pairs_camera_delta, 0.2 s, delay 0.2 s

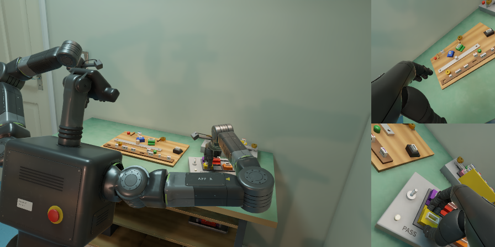R 101 180 1103, -9 93 35, -4 -36 93, 26, tips 15 27 124, 24 68 125, 7 68 125, -10 42 56, -22 41 51. L -374 -88 1020, -9 94 34, -29 30 -91, 96, tips 15 12 123, 21 -106 124, 4 -106 125, -13 -107 122, -28 -104 102. Base. Camera 598, 9 -94 -34

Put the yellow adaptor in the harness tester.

R: position x=-1 y=-2 z=+0 rotation rx=+0.0 ry=-0.3 rz=-0.1 grip=+9 thumb thumb_x=+0 thumb_y=-6 thumb_z=+0 index index_x=+0 index_y=+7 index_z=+0 middle middle_x=+1 middle_y=+7 middle_z=+0 ring ring_x=+0 ring_y=-1 ring_z=+0 little little_x=+0 little_y=+0 little_z=+0 | L: position x=+0 y=+0 z=+0 rotation rx=-0.1 ry=+0.0 rz=-0.1 | base forward=+0 left=+0 turn_left=+0.0
